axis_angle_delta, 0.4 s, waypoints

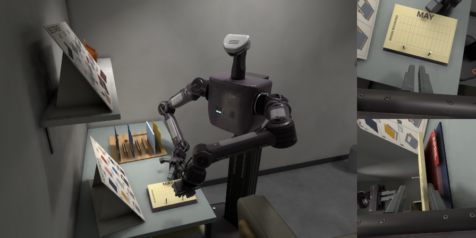R 449 -91 51, 83 54 -12, -6 -13 -99, 40. L 532 82 120, -15 -50 -85, -96 29 0, 7. Base. Camera 1115 687 834, -63 -67 -40, -73 68 0

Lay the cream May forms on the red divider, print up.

right position: -2.5 -1.7 0.1; gripper: 4.0
left position: 0.0 0.0 0.0; gripper: 0.9
base: 0.0 0.0 0.0
